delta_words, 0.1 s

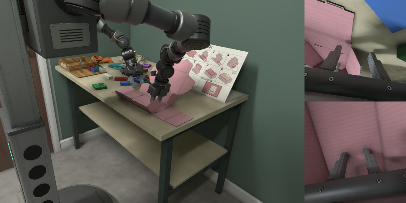R 32 504 1060, -18 96 20, 74 0 67, 37. L -67 493 1280, 33 78 -53, 74 14 66, 60. Base. Camera 521, 1 42 91, 100 -3 0

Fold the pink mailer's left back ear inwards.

R down 12 tipaway 0 open 1 L right 4 down 2 tipaway 0 B500500500
